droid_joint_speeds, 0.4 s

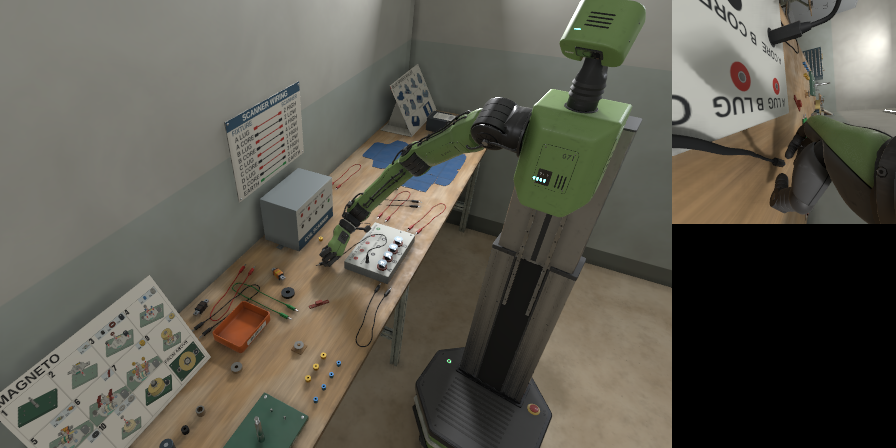R joints -29 47 47 33 -6, 234 -623 16, 38 -58 -72, 84 55 0, 14, tips 17 26 107, 17 67 107, 6 44 75, -10 40 66. Torso joints 879. Base. Camera 1107 136 1059, -62 -50 -61, -61 79 -1

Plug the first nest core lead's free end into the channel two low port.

[0.00, 0.06, 0.00, 0.05, 0.03, 0.86, 0.000, 0.000, 0.000, 0.000, 0.000, 0.000, 0.000, 0.000, 0.000, 0.000, 0.000, 0.000, 0.000, 0.000, 0.000, 0.000]
